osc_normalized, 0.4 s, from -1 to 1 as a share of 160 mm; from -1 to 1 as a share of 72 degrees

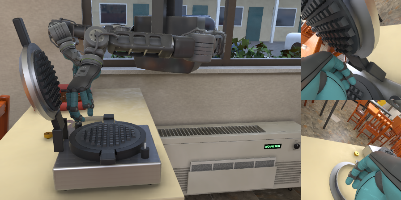R 441 -188 997, 4 0 -100, 13 99 0, 37, tips 15 21 124, 24 72 125, 7 73 125, -10 40 66. L 726 69 993, -1 17 -99, -99 -11 0, 36, tips 15 -21 125, 23 -73 126, 6 -72 125, -10 -41 66. Base. Camera 1284 560 1261, -85 -43 -29, -46 89 2

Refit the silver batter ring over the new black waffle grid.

[0.035, 0.137, -0.013, 0.007, 0.009, -0.215, 0.24, 0.000, 0.000, 0.000, 0.000, 0.000, 0.000, 0.000, 0.000, 0.000, 0.000, 0.000, 0.000, -0.414, -0.203, -0.011, -0.053, -0.016, 0.216, 0.25, 0.000, 0.000, 0.000, 0.000, 0.000, 0.000, 0.000, 0.000, 0.000, 0.000, 0.000, 0.000, 0.000, 0.000, 0.000]
